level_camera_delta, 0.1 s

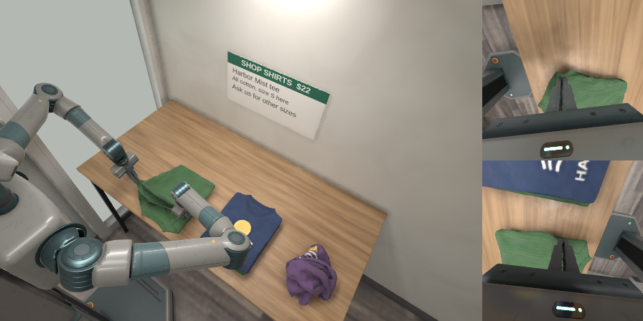R -205 1224 643, -2 99 14, -55 11 -83, 4. L -498 1222 835, 14 99 4, 55 -11 83, 4. Base. Camera 1319, 3 78 63, 100 -4 0

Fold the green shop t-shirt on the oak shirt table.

R511473516501500500496 L512473516501500500502 B500500500
